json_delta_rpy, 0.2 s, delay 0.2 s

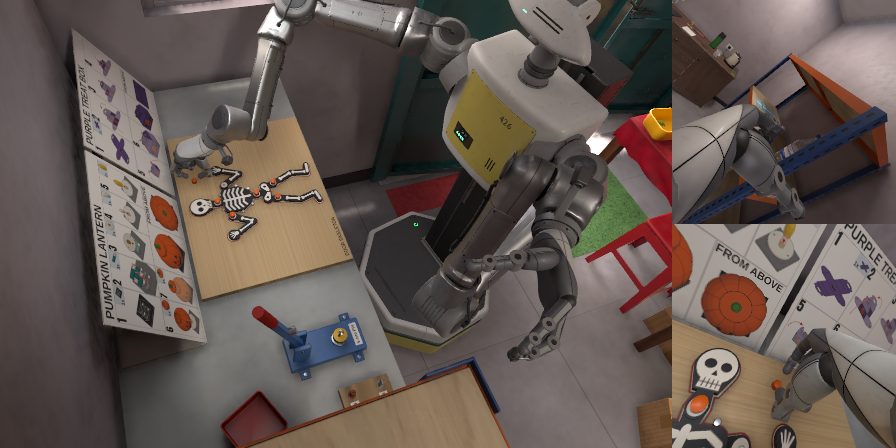R 743 -390 42, 4 -2 -100, 89 -44 4, 12, tips 16 31 122, 18 71 123, 7 47 80, -11 43 71. L 555 378 575, 99 -14 -3, -14 -99 7, 104, tips 9 10 133, 25 -112 135, 7 -113 135, -11 -113 131. Base. Camera 899 434 1108, -34 -40 -85, -85 51 11

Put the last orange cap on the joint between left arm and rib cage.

{"right": {"position": {"x": -0.9, "y": -0.2, "z": -6.9}}}
